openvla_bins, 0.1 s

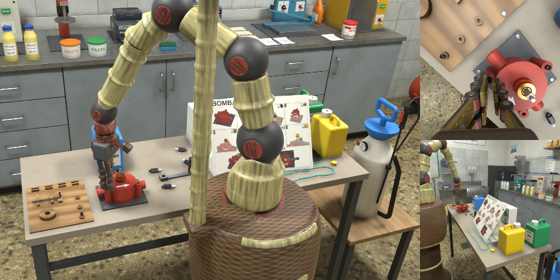R -344 149 1571, -6 86 50, 31 -46 83, 7. Base. Camera 1012, 6 -87 -50

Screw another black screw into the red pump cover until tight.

127 128 127 125 165 149 0 128 128 128
